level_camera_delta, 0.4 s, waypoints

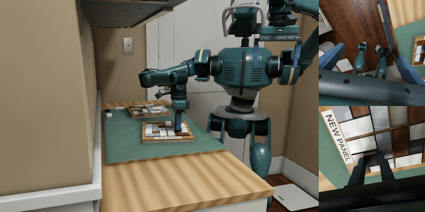R 78 336 947, 0 100 0, -6 0 100, 28. L 392 62 802, 0 100 0, -95 0 33, 110. Base. Camera 398, 0 25 97, 100 1 0

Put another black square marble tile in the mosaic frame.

R500507501500500499494 L500500500 B500500500
